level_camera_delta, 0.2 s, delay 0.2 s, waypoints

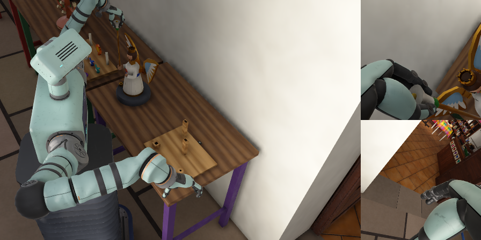R 64 943 587, 0 100 0, 99 0 15, 81, tips 13 -10 103, 18 89 104, 3 90 105. L -246 1012 1577, 0 100 7, -92 3 -39, 11, tips 13 -26 104, 20 -48 105, 5 -50 105. Base. Camera 1433, 5 73 69, 100 -6 0

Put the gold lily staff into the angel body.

R500500500500500501500 L500520500501500500489t501492498i499503499m500506498 B501500500
